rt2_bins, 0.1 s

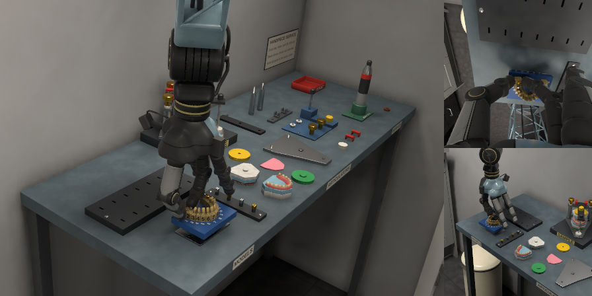R 501 360 58, 0 0 -100, 35 -94 0, 11, tips 0 -18 175, 30 103 174, 0 16 178, -30 103 173. Camera -159 841 589, 68 -57 -45, -60 -79 9

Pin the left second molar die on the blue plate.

0 128 128 128 128 128 128 235 128 128 128 128 128 128 128 128 128 128 128 128
